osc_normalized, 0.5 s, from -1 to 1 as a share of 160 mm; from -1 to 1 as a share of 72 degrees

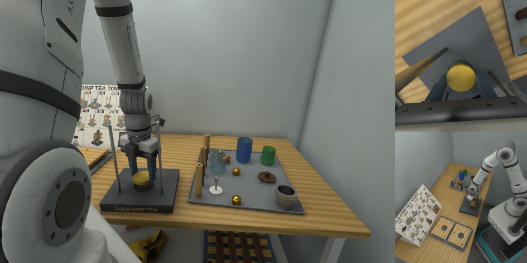R 343 240 70, 0 0 -100, 28 -96 0, 58. Base. Camera 67 -223 414, 69 62 -37, 67 -74 2

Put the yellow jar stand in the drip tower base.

[0.006, 0.008, -0.156, 0.000, 0.000, 0.000, 0.12, 0.000, 0.000, 0.000]
